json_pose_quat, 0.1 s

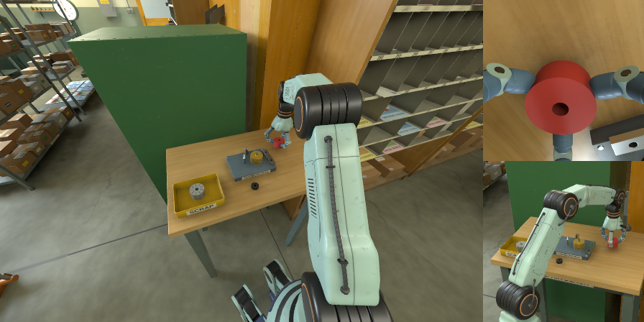R 468 -349 32, 0 0 -100, -34 94 0, 47, tips 0 -34 138, 27 15 133, -27 15 133. Camera 50 163 525, 59 -41 -70, -57 -82 0
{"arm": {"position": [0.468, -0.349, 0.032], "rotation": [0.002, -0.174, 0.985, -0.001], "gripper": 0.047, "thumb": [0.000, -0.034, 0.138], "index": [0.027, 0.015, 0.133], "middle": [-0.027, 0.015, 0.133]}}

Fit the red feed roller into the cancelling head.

{"arm": {"position": [0.467, -0.311, 0.063], "rotation": [0.002, -0.183, 0.983, -0.001], "gripper": 0.033, "thumb": [0.000, -0.027, 0.135], "index": [0.019, 0.011, 0.130], "middle": [-0.019, 0.011, 0.130]}}
